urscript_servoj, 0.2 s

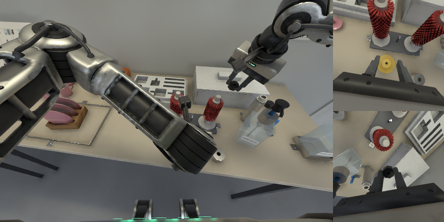R joints 108 60 -98 119 -94 84 -75, 441 -236 186, 31 -1 -95, 68 70 21, 29. L joints 94 -3 -107 124 -129 92 120, 318 -66 82, 59 -11 -80, -20 -98 -1, 47. Torso joints 415. Base. Head -1 50. Camera 117 -1 434, 64 -1 -76, -2 -100 0
servoj([1.8889, 1.0404, -1.7121, 2.0698, -1.6395, 1.4594, -1.3111]) # right
rq_move(189) # right
servoj([1.6344, -0.0465, -1.8668, 2.1636, -2.2533, 1.6031, 2.0876]) # left
rq_move(145) # left
set_torso([0.415])
set_base([0.000, 0.000, 0.0000])
set_head([-0.0167, 0.8708])

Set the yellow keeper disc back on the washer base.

rq_move(221) # right
servoj([1.5935, -0.0801, -1.9223, 2.1460, -2.3231, 1.6344, 2.1702]) # left
set_base([0.000, 0.000, -0.0001])
